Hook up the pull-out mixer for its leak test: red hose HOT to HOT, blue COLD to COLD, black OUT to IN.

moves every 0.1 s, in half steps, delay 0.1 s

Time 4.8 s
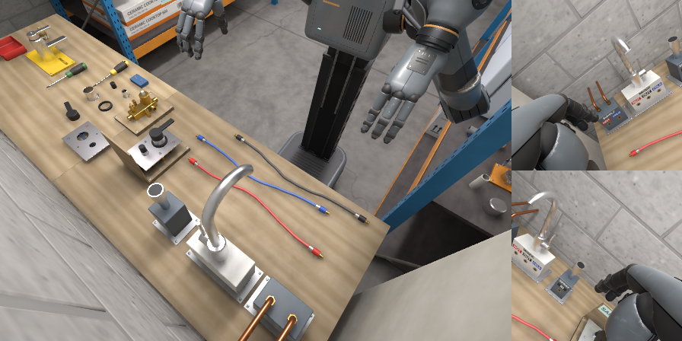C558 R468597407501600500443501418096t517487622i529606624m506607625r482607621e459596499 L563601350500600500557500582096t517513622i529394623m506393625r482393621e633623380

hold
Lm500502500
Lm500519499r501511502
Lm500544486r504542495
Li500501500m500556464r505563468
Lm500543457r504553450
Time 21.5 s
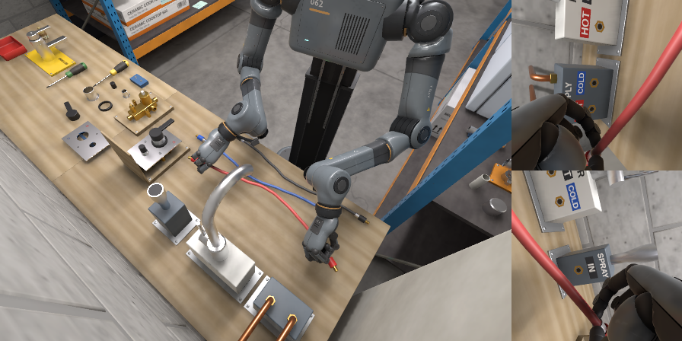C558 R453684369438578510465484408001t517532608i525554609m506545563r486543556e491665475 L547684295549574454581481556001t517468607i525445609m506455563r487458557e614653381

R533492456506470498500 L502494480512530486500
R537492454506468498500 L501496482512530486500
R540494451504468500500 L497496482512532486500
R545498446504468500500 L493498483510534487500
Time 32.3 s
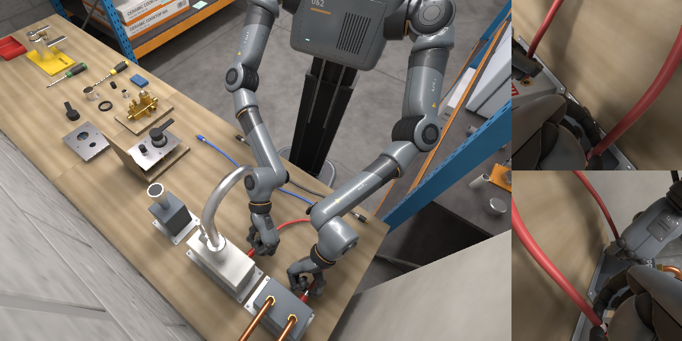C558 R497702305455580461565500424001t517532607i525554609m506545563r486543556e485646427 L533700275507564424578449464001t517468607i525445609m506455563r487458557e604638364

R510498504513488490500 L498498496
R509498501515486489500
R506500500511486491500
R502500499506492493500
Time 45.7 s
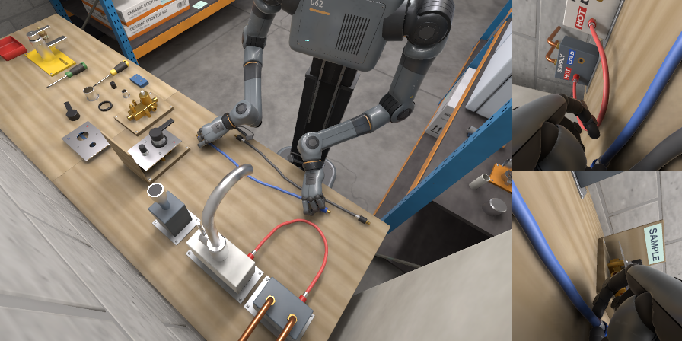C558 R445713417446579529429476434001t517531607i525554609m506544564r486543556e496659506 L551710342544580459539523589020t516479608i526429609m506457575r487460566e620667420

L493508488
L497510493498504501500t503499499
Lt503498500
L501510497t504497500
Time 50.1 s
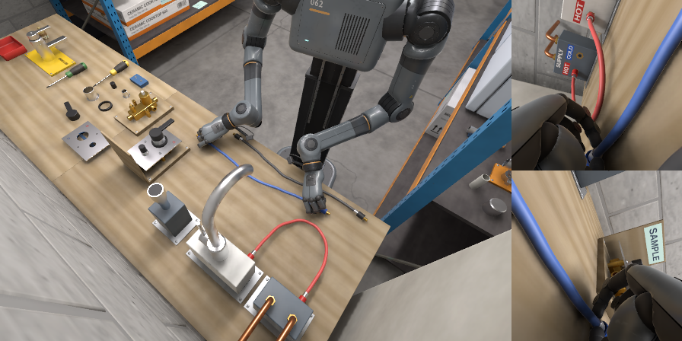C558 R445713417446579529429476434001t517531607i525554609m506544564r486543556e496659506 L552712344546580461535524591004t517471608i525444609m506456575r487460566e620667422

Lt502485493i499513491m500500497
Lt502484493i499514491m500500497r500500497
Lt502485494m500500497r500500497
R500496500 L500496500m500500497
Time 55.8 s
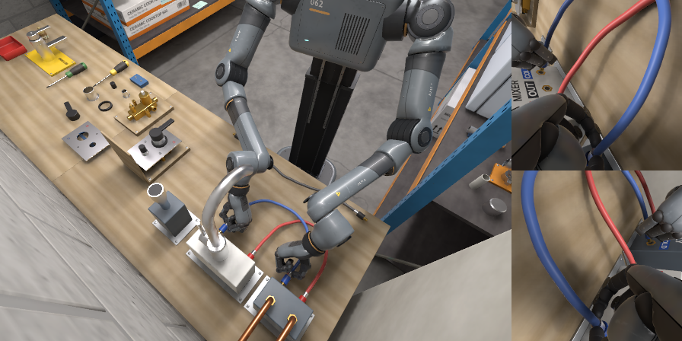C558 R474702324438575477562528426001t517531607i525554609m506544564r486543556e477650438 L521701287492575435585471456001t517468607i525445609m506455564r487458557e604643369

R494498492 L492500492
R492500490 L492500490
R490502491 L492498490
R490502491 L489498489
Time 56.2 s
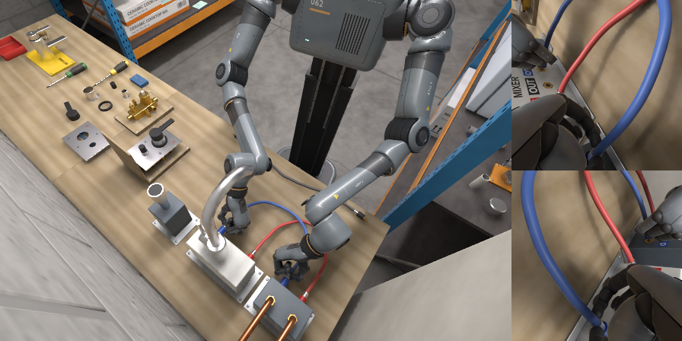C558 R473702323438575477562528426001t517531607i525554609m506544564r486543556e477649436 L521701286492575435585471456001t517468607i525446609m506455564r487458557e601642368

R488502492 L487500490
hold
R489500494
hold
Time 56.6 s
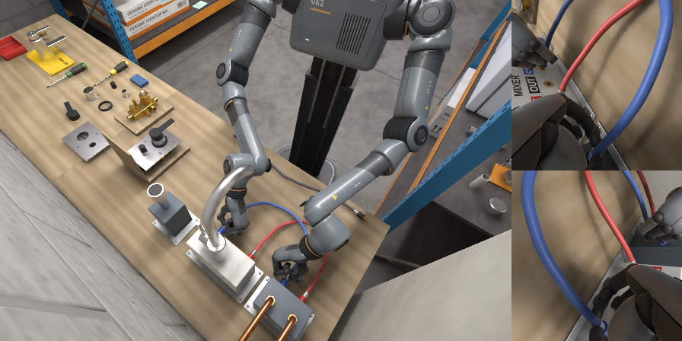C558 R473702322439575477562528426001t517531607i525554609m506544564r486543556e477649436 L520701285492575435585471456001t517468607i525446609m506455564r487458557e600641368

hold
R485502489 L488500488
R480502484 L484500483
R477504481 L478498479
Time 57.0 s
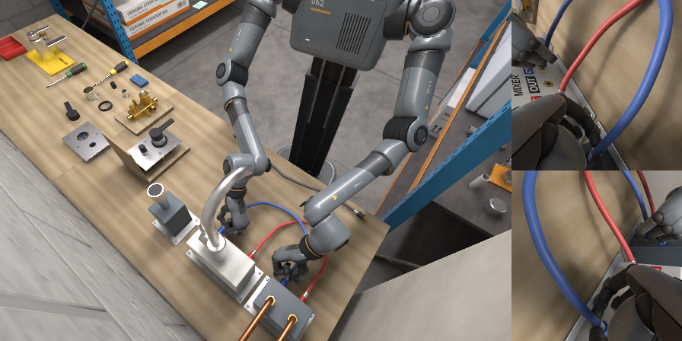C558 R472702322438575477562528426001t517531607i525554609m506544564r486543556e477648435 L519701285493576435585471456001t517468607i525446609m506455564r487458557e598641367

R471502477 L474498474500502500500
R468502476 L471496473
R468502476 L472496475
R470508480 L475498476
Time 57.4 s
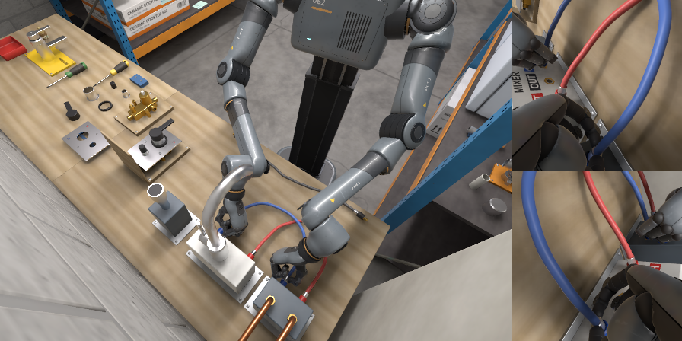C558 R471701320439575476562528427001t518532606i525555609m506544564r486543556e477647433 L518701283493576436585471456002t518469606i525446608m506455564r487458557e595638366

R474510485 L476502480
R481508491 L483502485
R490506496 L491502493
R496502502 L496500500
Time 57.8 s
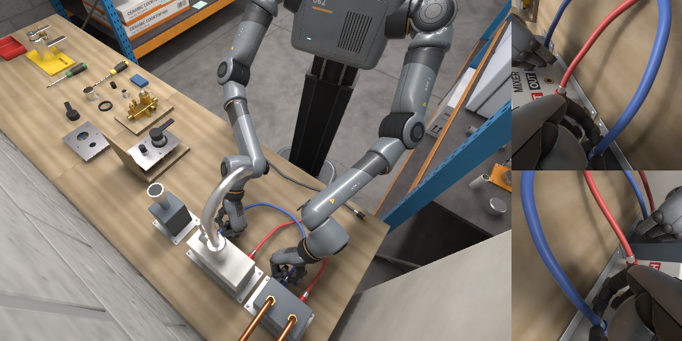C558 R471702320438575476562528427001t518532606i525555609m506544564r486543556e477648434 L518701283492576435585471456002t519469606i525446608m506455564r487458557e596639367

R500500504 L500498504
R502502504 L499498503
R502502504 L501500502
hold
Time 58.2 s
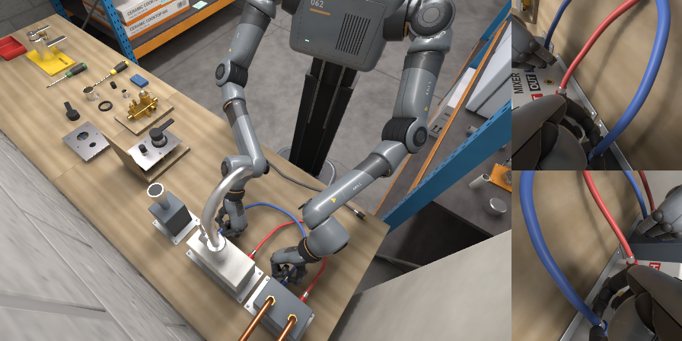C558 R471702321438575477561528426001t517532607i525555609m506544564r486543556e477648435 L519701284492576435585471455002t518469607i525446609m506455564r487458557e599641367

L498500501
R501502502 L500500500500498500500t501484494r500499499
Rt501508498i500493495m500500502r500499502 Lt500492498i499506496m500500502r500500502
R501502502t500494503i501511501m500499507r500499505 Lt499505503i501489501m500500506r500501505
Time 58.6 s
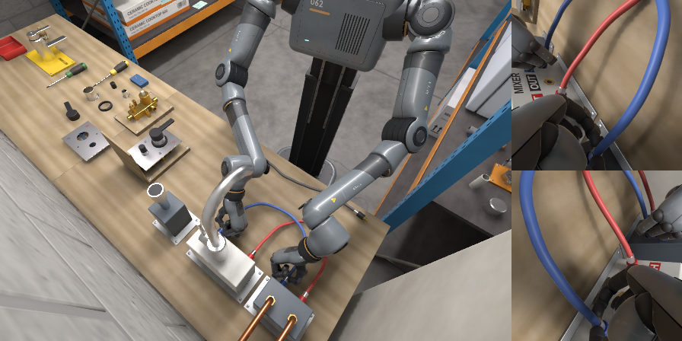C558 R471702321438575477561528426001t517532607i525555609m506544564r486543556e477648435 L519701284492576435585471456002t518469607i525446609m506455564r486458557e599641367

Rt500483503i502524502m500498508r500498509 Lt499516503i502476502m500502509r500504507
R500502500t500481503i502525502m500499508r500498508 Lt500518503i503474502m500501508r500502507
R497500499t500485501m500501506r500499505 L497502499t500515502i502483501m500500506r500500505
Ri501506500r500500502 L497500499t500507500i500494500r500499503
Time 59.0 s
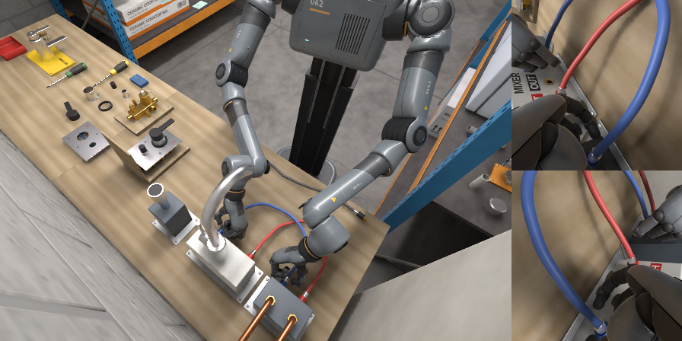C558 R471702321438575477562528426028t517516610i527578611m506543573r487540565e477648435 L519701284492576435585471456028t517484610i527422611m506457573r487461564e599641367

Rt500498500r500500501
Ri500499500
hold
R502498499 L500498500
R508488499 L499488507
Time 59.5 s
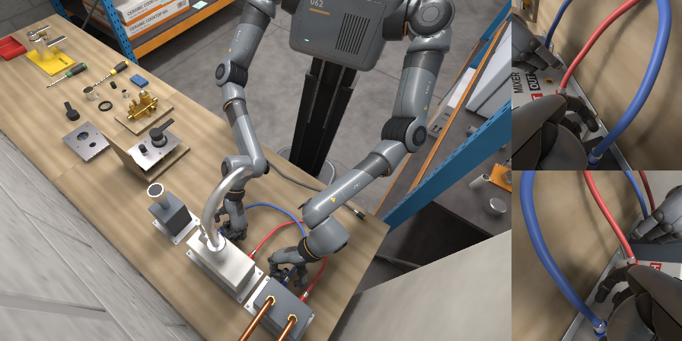C558 R471702321438575477562528426033t517512610i527580611m506544575r487540567e477648435 L519701284492576435585471456034t517488610i527419611m506456575r487460566e599640367

R513474501 L497474512
R514464507 L503464516
R513458516 L511460517
R511448532497504499500 L526450521501496502500
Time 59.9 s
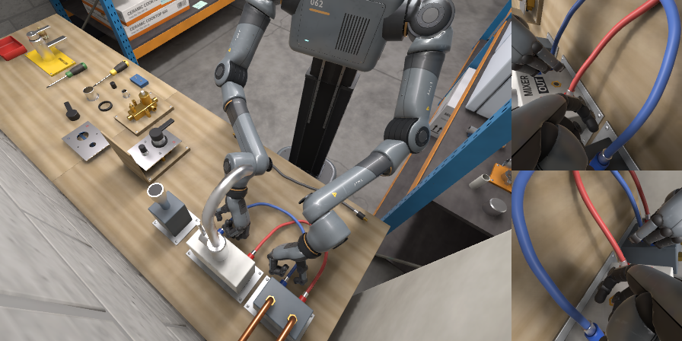C558 R474696321438575477562528426033t517512610i527580611m506544575r487540567e476648436 L519695286493576435585471456034t517488610i527419611m506456575r487460566e604642368

R512442549494510500500 L538442528501490502500
R512456564488520503500 L545454535502480504500
R511472571484528503500 L549472538502472506500
R509486572480534504500 L549486538502468506500e542536543
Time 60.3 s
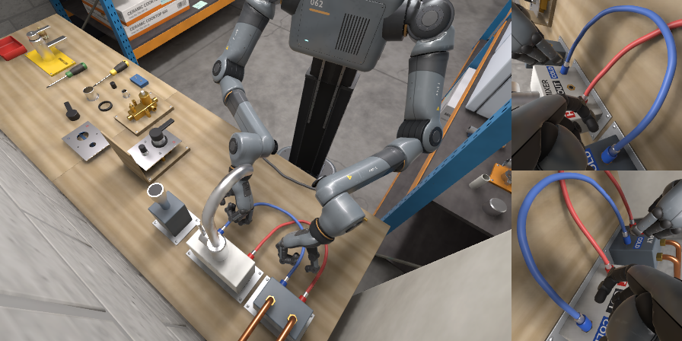C558 R477686333436573478554523419033t517512610i527580611m506544575r487540567e474654449 L527685293498576435590473465034t517488610i527419611m506456575r487460566e616646373

R507494569480534504500 L545494535502468506500
R507498569480534504500 L543498534503468507500
R505498569482534503500 L543498534500466506500
R507500569481534501500 L543498536500466506500
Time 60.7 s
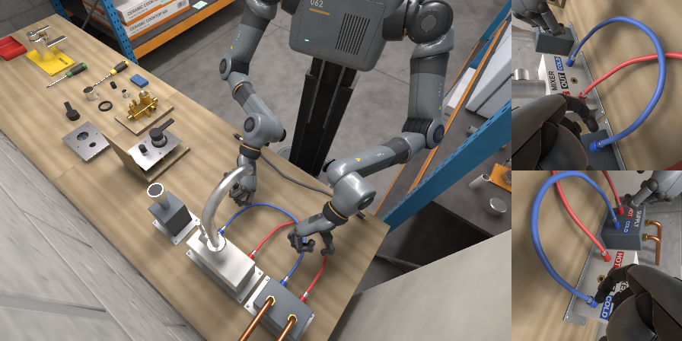C558 R478684348429569484532511406033t517512610i527580611m506544575r487540567e480661463 L538683300509577437597478488034t517488610i527419611m506456575r487460566e623654383

R507500569481534501500 L544500538499466507500
R508502570481534501500 L545502535499466507500
R506502571482534499500 L545502535497466508500
R506504571484534498500e527506554 L546502537497464508500
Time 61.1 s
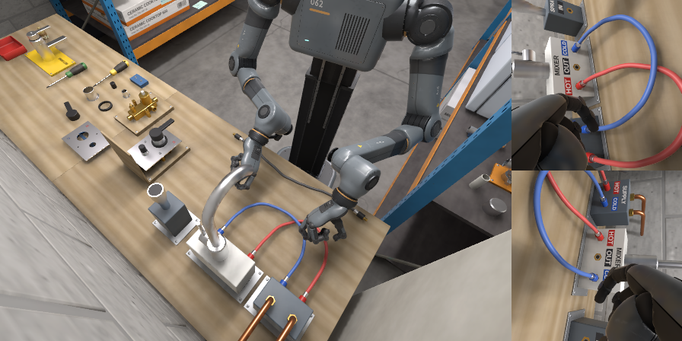C558 R479685364426567493507497400033t517512610i527580611m506544575r487540567e488664476 L548683308521578441598484513034t517488610i527419611m506456575r487460566e628659395

R506504571484534498500e525504550 L546504537495464509500
R504506572484534498500 L546506537493464509500
R504506572485534495500 L546506537493466509500
R504506572487534495500 L548506536493466509500
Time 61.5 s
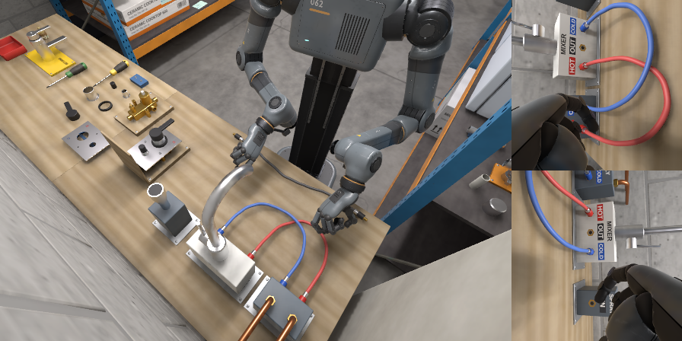C558 R480685380428569503482485403033t517512610i527580611m506544575r487540567e494665487 L559684317530578445592492539034t517488610i527419611m506456575r487460566e630664411

R505508569489534494500 L548508536492466512500
R505510568491534493500 L546510537490466513500
R505510568491532493500 L545510535490466513500
R503510568493532494500 L545512535490466513500
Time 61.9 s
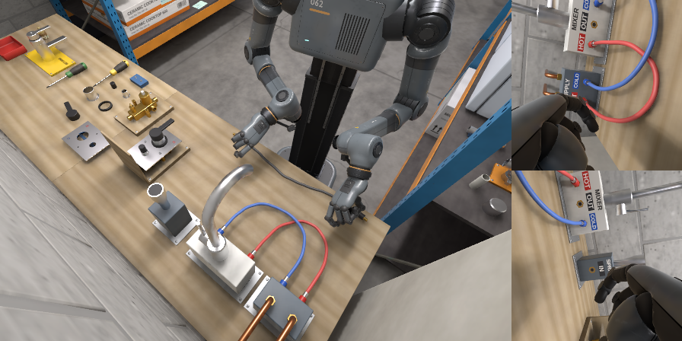C558 R482687395434573514457478412033t517512610i527580611m506544575r487540567e502664497 L569686325536578449579504561034t517488610i527419611m506456575r487460566e631665428

R503510568493532494500 L545512535491466515500e502494571
R504510566493534494500 L545512535491466515500e514488559
R503512564495532493500 L544512533491468515500e511486556
R504512557497528493500 L540512529491472515500e513486547
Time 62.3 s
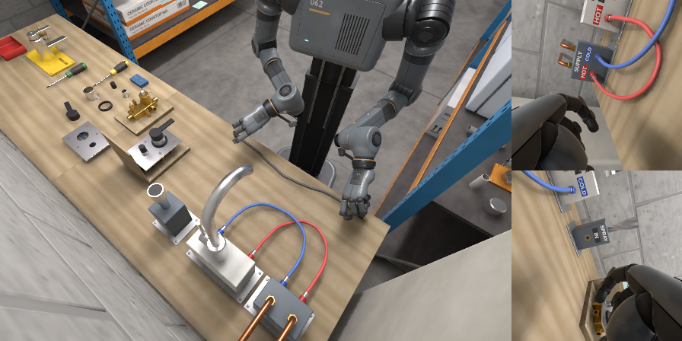C558 R483690410442578524437476427033t517512610i527580611m506544575r487540567e509661505 L579689332540579453560516579034t517488610i527419611m506456575r487460566e632663442

R502508547498524494500 L532510524494478511500e519486529
R500504526499514498500 L516504513496488506500e515492511
hold
R500502500500500500500
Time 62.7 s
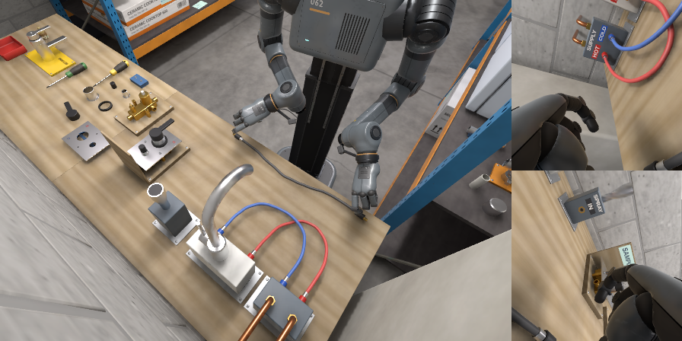C558 R484691419448580531426476437033t517512610i527580611m506544575r487540567e512660508 L585690337540580455547524585034t517488610i527419611m506456575r487460566e635661446

hold
hold
R500516500500502500500t500503497i500497497 L500518506t500497498i500504498
R497536499500504500500t500505497i500495497 L500538511500502500500t500494498i499506498
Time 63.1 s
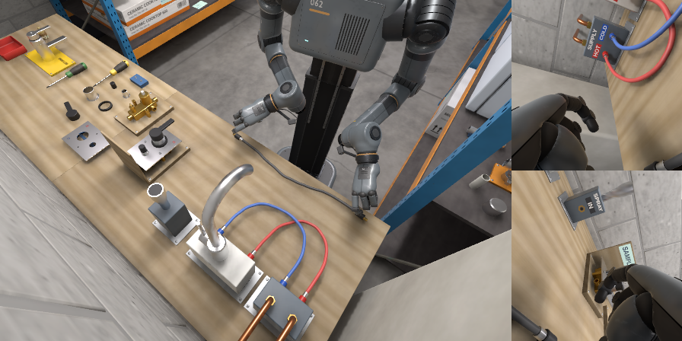C558 R484692419448580530426476437033t517512610i527580611m506544575r487540567e512660508 L585690337541580455547524585033t517488610i527420611m506456575r487460566e635661446

R497554497500506500500t500505498i500495498 L497558512500504500500t500495498
R497564499500506500500t500504499i500495500e496506486 L497568514500504500500t500496499i500504499
R498562501500506500500t500505500i500495500 L498562512500504500500t500496499i499505499
R498552501i500495500 L499552507t500496500i499505500
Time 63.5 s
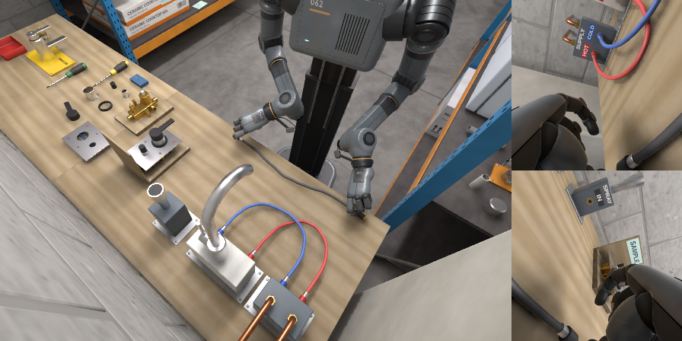C558 R483704419449580533424476440024t517518608i526573609m506544575r487540567e512661505 L584703339540580454549523584025t517482608i526426609m506456575r487460566e636660448

R499542498t500503500i500495500 L500544504i500505500
R500534500t500502500i500495500 L501534502t500497500i500505500
R500520500t500502500i500495500 L500520500i500505500
Rt500503500i500495500 Lt500497500i500505500
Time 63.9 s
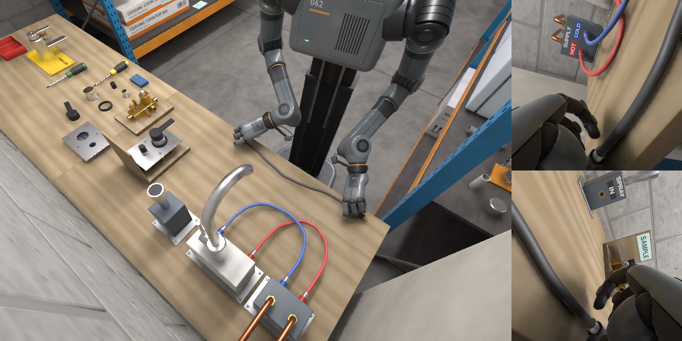C558 R483712419450580534423476441017t517522608i526567609m506544575r487540567e512662504 L584712340540579454550524583017t517478608i526432609m506456575r487460566e635660448

R500500500500500500500t500503500i499495500 Lt501497500i500505500
Rt500504500i499495500 Lt501497500i500505500
Rt500504500i500495500 Lt501496500i500505500
Rt500504500i500495500 Lt501496500i500505500
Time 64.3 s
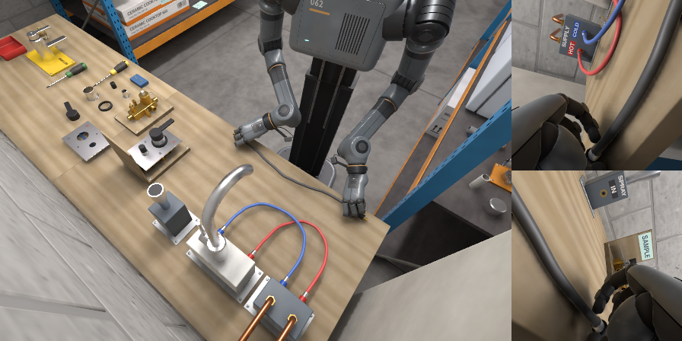C558 R483713419450580533423476441010t517526608i525561609m506544575r487540567e512662504 L584712340540580454550524583011t517475607i525438609m506456575r487460566e635660448

R500500500t500504500i499495500 Lt501496500i500505500
Rt500504500i500495500 Lt501496500i500505500
Rt500504500i500495500 Lt500496500i499505500
Rt500499499i500499499 Lt500501500i500500499
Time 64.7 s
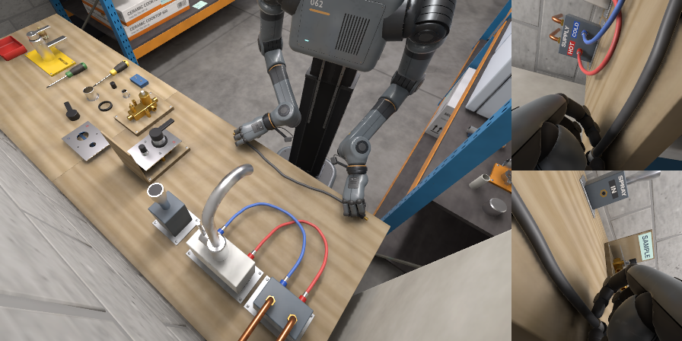C558 R483713419450580533423476441003t517530608i525556609m506544575r487540567e512662504 L584712340539580454550523583004t517470607i525444609m506456575r487460566e635660448

Rt501505497i500495496m500500498r500500499 Lt501496498i500505496m500500499r500500499
Rt502513494i499488492m500500497r500500497 Lt501489496i499511494m500500497r500500497
Rt503517493i499485491 Lt501492498i499508497
Rm500500497r500500497 Lm500500497r500500497
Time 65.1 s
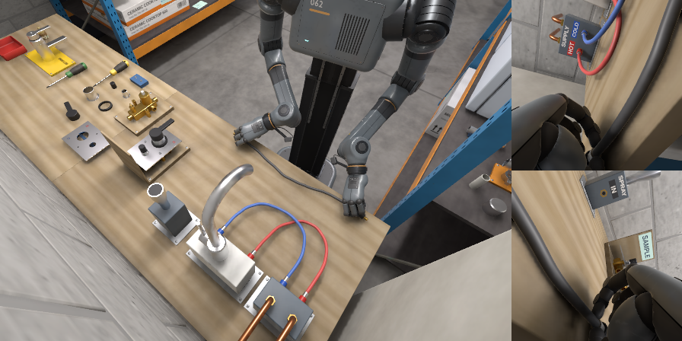C558 R483713419450580534423476441002t517531607i525555609m506544573r487540565e512662504 L584712340539580454550523583002t517469607i525446608m506456573r487460565e635660448

Rm500500497r500500497 Lt501492497m500500497r500500497
R500496500i499485490m500500497r500500497 L500496500i499508496m500500497
R500480500t503516493m500500497r500500497 L500480500m500500497r500500497
R500458500i499484490m500500497r500500497 L500458500
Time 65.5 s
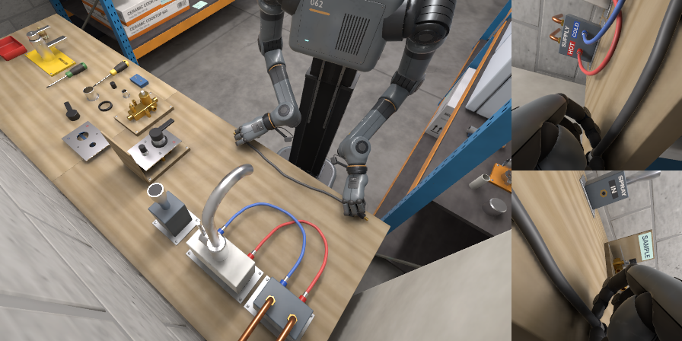C558 R483712419450580534423476441001t517531608i525554609m506544570r487540561e512662504 L584711340539579454550524583002t517469608i525446609m506456569r487460561e635660448

R498436501 L500436500m500500497r500500497
R496420500500498500500m500500497r500501498 L497420497500502500500e512496497
R487420490504490500500t503517492i499484489m500500497r500501498 L485420491504510498500
R477430481509482501500 L473428481507518495500m500500497r500499499
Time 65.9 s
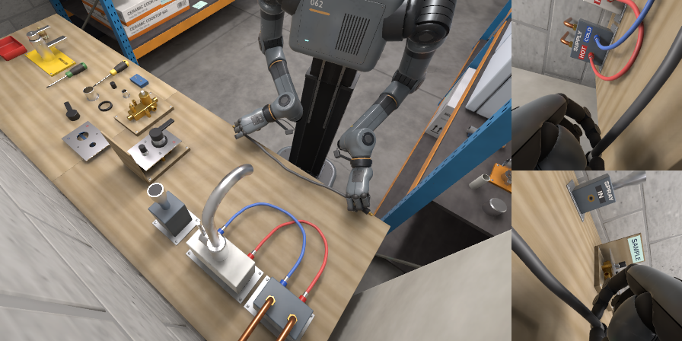C558 R482697418449580533424477439001t517531608i525554610m506544566r487541558e512661506 L584697340539580453551523583002t517469608i525446609m506456566r487460558e637660447

R466448471513474499500m500501498r500501499e460502493 L461446473508526492500
R460466467514470496500 L453466470510530492500
R457480466514468496500 L450478469510530492500m500499499r500499499
R459486465513466499500 L449482472508532492500t501490496i499509495
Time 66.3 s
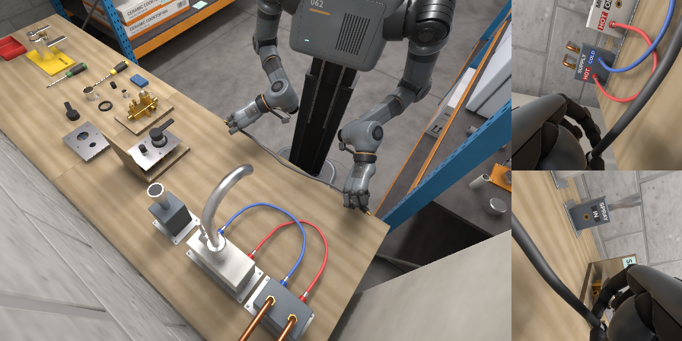C558 R475687412444578529437484424001t516532608i525554610m506545564r487542557e503661504 L575687334533581451568515572002t517469608i525446609m506456564r487459557e638662433

R463486464513466499500 L450486473508532494500t502488496i499511494r500499499
R465488463512466497500 L448486474509532496500t502487495i499512493
R466490460512466497500 L446488475509532496500t502485493i499514491r500499500
R466492460513466499500 L444490476509532496500t502483492i499515490
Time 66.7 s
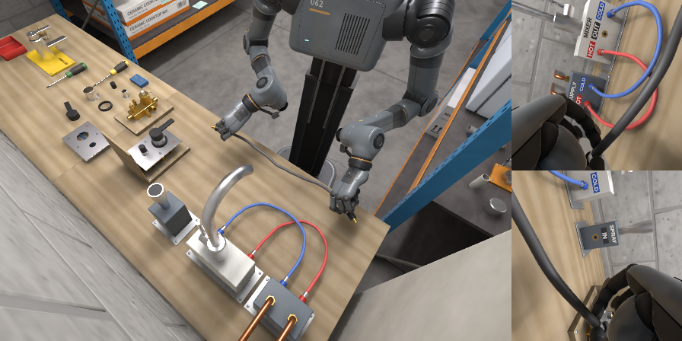C558 R466685404439576522459493409001t516532608i525554610m506545564r487542557e493660502 L563684328525582449584508554002t517469608i525446609m506455563r486458556e638662417

R468492459513466499500e447490483 L441492477507532497500i499516490
R471492456512466497500e446488479 L438492481506532498500
R473494453510466498500 L434494482506532500500t503483492
R477498451510466498500 L433496485504532500500
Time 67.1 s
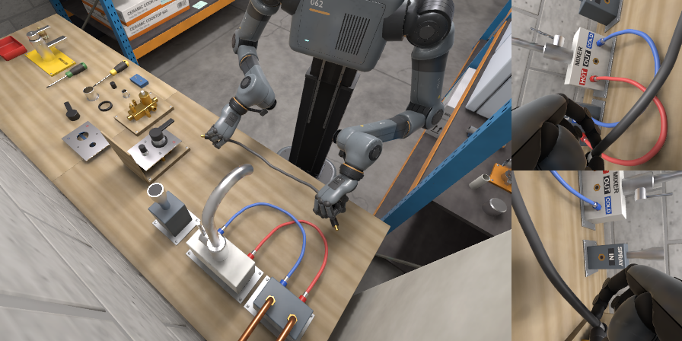C558 R459683394435575513483503401001t516532608i525554610m506545564r487542557e482658497 L549682323516584449594503533002t517469608i524447610m506455563r486457557e635660402

R481500449510466498500 L431498486503532501500
R482500447510466498500 L430500488503532503500
R483502444510466498500 L424502491503534503500
R487504443511466500500 L422504494501534502500
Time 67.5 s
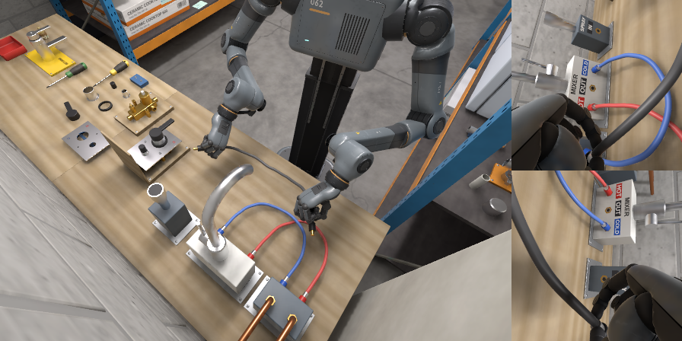C558 R455683382434575503509511401001t516532608i525554610m506545564r487542557e473655490 L533682320503586449600503509002t517469608i524447610m506455563r486457557e629656390

R490506439509466501500 L418504496501532502500
R491508438508464499500 L416506496500532504500
R493508436509464501500 L414508497498534505500
R496510434509466501500 L413510500497534503500
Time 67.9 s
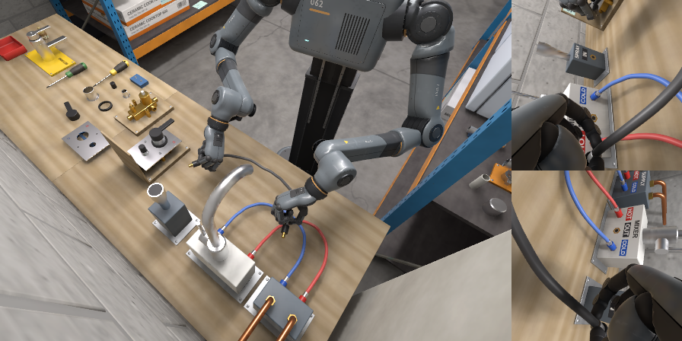C558 R452684368435575491534518408001t516532608i525554610m506545564r487542557e464651480 L515684319489586449599504484002t517469608i524447610m506455563r486457557e619652379

R498512434509466501500 L412510502497532503500
R497510436509466501500 L416510503495532504500
R498508449506472500500 L432508503497526503500
R500506463504482500500 L452506501497518503500
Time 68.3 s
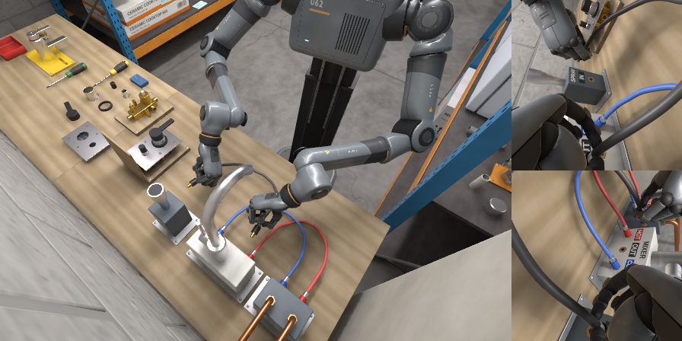C558 R451687354437576480555525420001t516532608i525554610m506545564r487542557e459646468 L496686319475584451592505461002t517469608i524447610m506455563r486457557e607646372

R502502484503490501500 L477502501
R503498497 L494498502t503484493i499514491
R501498502499500498500 Lt502489496i499510494r500500499
L501500502t501491496i499509495
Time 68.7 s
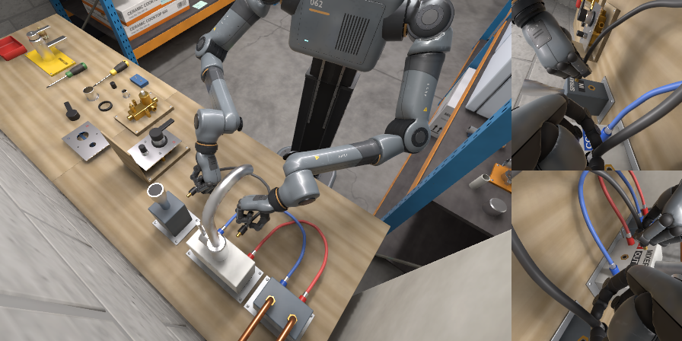C558 R452687350439576478560526424001t516532608i525554610m506545564r487542557e458645465 L491686319471583452590506456002t517469608i524447610m506455563r486457557e604645371

hold
R500500500
hold
hold
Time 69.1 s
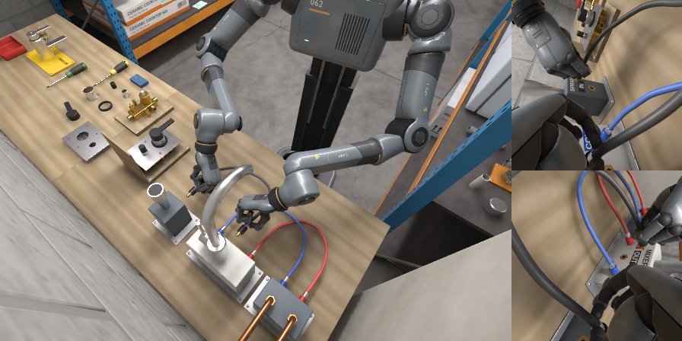C558 R451687350439576478560526424001t516532608i525554610m506545564r487542557e458645465 L491686319471583452590506456002t516469608i524447610m506455563r486457556e604645371

R497516503499498503500 L500516500
R490536507497494503500 L497536499502500499500
R484552509495492504500 L495550498501498497500
R482556508493492505500 L492554497501496497500
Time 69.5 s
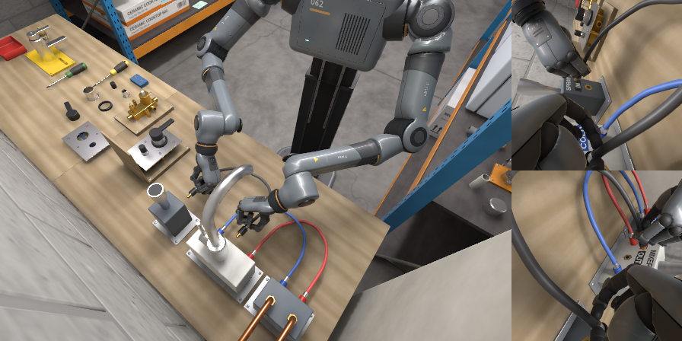C558 R450692351438575475561526425001t516532608i525554610m506545564r487542557e459646468 L491691319472583453590506456002t516469608i524447610m506455563r486457556e602646372

R484546504494494502500 L491544495
R488530498496496502500 L492528492500498500500r500500501
R490514491 L492514490t502489496i499510494
R489506485 L490506487t502490496i500509495
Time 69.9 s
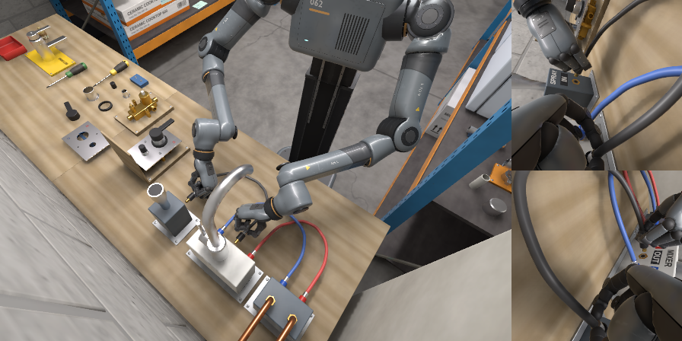C558 R447701351438573470564524427001t516532608i525554610m506545564r487542557e460647468 L489700318473584452591505458002t516469608i524447610m506455563r486457556e598646373

R489502485 L489500485
R491500489 L490500487
R492498490 L492500490
R494498492 L492498492
